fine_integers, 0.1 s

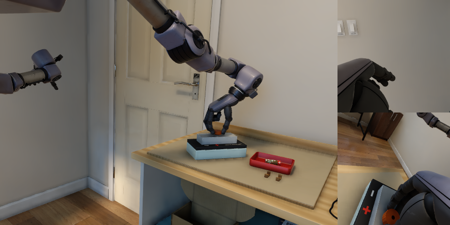R 476 -449 903, 0 0 -100, -40 92 0, 23, tips 15 27 125, 22 65 125, 5 65 126, -11 40 65, -27 37 59. L 517 407 1005, 61 14 -78, -8 -97 -24, 96, tips 15 12 123, 26 -105 124, 5 -106 125, -16 -106 122, -40 -102 103. Base. Camera -479 -624 1151, 91 36 -20, 37 -93 5
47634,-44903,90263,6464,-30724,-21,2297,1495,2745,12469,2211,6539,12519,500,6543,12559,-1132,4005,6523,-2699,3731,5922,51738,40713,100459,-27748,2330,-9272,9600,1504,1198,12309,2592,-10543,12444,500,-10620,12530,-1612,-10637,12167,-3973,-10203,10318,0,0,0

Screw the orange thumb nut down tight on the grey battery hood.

47735,-44901,90263,4848,-31021,-22,599,1795,5545,11369,2111,5339,12119,500,5244,11959,-1131,4004,6257,-2699,3731,5622,51731,40714,100466,-27749,2330,-9272,9600,1500,1195,12310,2592,-10540,12445,500,-10616,12531,-1612,-10637,12167,-3972,-10201,10319,2,7,2
